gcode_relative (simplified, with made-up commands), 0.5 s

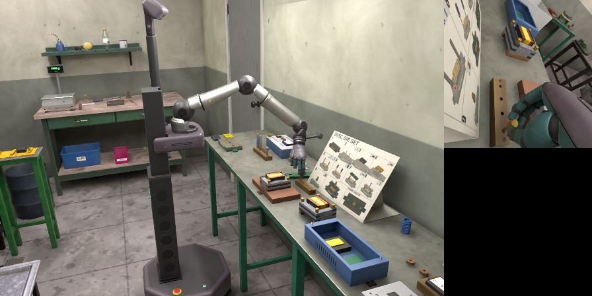R 593 -294 923, -2 -3 -100, -46 -89 3, 5, tips 16 37 124, 24 58 125, 7 55 125, -10 40 63, -21 40 57. Base. Camera -168 -1754 1625, 22 92 -33, 97 -25 -4

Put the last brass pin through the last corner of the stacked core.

G91 G1 X-6.8 Y0.3 Z60.5 A0.0 B0.0 C-0.5 S0.0
M100 (index) -0.5 -1.0 -0.2
M100 (ring) 0.1 0.5 -4.5
M100 (little) -0.4 0.0 -2.3
